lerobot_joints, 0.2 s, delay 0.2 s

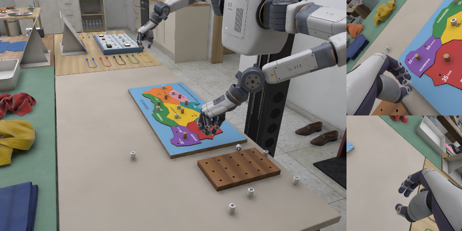R joints 69 108 -84 122 -106 40 -157, 399 -479 169, 0 0 -100, 100 0 0, 23, tips 15 28 124, 24 66 125, 6 66 125, -10 40 66, -21 40 59. L joints 81 93 -111 122 63 -26 17, 413 363 76, 2 -4 -100, -92 40 -3, 8, tips 15 -36 124, 24 -59 125, 6 -58 125, -10 -43 56, -22 -42 51. Torso joints 699. Base. Camera 823 1079 549, -32 -83 -46, -94 35 1
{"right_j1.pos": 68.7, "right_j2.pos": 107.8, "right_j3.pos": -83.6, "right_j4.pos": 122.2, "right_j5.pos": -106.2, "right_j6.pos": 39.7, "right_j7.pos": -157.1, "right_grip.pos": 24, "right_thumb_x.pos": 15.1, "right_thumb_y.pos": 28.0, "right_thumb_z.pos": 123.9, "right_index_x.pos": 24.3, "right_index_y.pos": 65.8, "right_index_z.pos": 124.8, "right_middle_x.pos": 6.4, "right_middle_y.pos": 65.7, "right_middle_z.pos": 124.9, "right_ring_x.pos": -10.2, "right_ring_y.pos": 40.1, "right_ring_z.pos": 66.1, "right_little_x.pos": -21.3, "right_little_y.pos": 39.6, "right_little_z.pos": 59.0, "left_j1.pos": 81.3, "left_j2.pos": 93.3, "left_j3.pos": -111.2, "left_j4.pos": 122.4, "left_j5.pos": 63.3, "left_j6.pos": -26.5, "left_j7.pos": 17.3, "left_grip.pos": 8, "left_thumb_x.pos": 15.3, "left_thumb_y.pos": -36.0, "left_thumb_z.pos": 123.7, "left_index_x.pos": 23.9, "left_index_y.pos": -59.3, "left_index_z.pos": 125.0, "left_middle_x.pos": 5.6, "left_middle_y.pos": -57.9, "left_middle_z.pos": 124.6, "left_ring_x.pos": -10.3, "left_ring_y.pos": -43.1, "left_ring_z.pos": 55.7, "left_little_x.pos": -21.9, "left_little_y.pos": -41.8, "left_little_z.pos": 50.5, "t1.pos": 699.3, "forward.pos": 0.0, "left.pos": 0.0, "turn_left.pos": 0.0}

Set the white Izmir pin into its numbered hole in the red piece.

{"right_j1.pos": 68.7, "right_j2.pos": 107.7, "right_j3.pos": -83.5, "right_j4.pos": 122.2, "right_j5.pos": -106.3, "right_j6.pos": 39.8, "right_j7.pos": -156.9, "right_grip.pos": 24, "right_thumb_x.pos": 15.2, "right_thumb_y.pos": 27.5, "right_thumb_z.pos": 124.0, "right_index_x.pos": 24.4, "right_index_y.pos": 65.9, "right_index_z.pos": 124.8, "right_middle_x.pos": 6.3, "right_middle_y.pos": 66.5, "right_middle_z.pos": 124.9, "right_ring_x.pos": -10.3, "right_ring_y.pos": 40.0, "right_ring_z.pos": 66.1, "right_little_x.pos": -21.0, "right_little_y.pos": 39.6, "right_little_z.pos": 59.1, "left_j1.pos": 76.9, "left_j2.pos": 88.6, "left_j3.pos": -114.4, "left_j4.pos": 130.3, "left_j5.pos": 34.0, "left_j6.pos": -28.3, "left_j7.pos": 47.5, "left_grip.pos": 0, "left_thumb_x.pos": 16.3, "left_thumb_y.pos": -45.7, "left_thumb_z.pos": 120.6, "left_index_x.pos": 22.7, "left_index_y.pos": -53.4, "left_index_z.pos": 123.0, "left_middle_x.pos": 5.6, "left_middle_y.pos": -53.8, "left_middle_z.pos": 122.7, "left_ring_x.pos": -10.1, "left_ring_y.pos": -42.7, "left_ring_z.pos": 55.9, "left_little_x.pos": -21.4, "left_little_y.pos": -41.3, "left_little_z.pos": 51.4, "t1.pos": 699.3, "forward.pos": 0.0, "left.pos": 0.0, "turn_left.pos": 0.0}
